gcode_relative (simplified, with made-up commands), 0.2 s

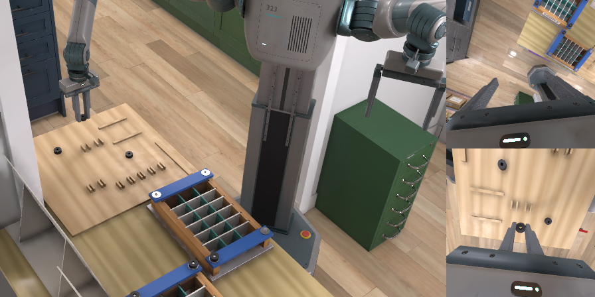R 311 -651 981, 0 0 -100, 83 -56 0, 25. L 576 358 1454, 0 0 -100, 0 -100 0, 128. Base. Camera 1837 224 2320, -74 -17 -65, -28 96 7

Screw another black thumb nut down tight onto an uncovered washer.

T1 G91 G1 X29.2 Y46.6 Z3.1 A-0.1 B0.1 C13.1 S0.5
T2 G91 G1 X0.3 Y-0.1 Z-0.1
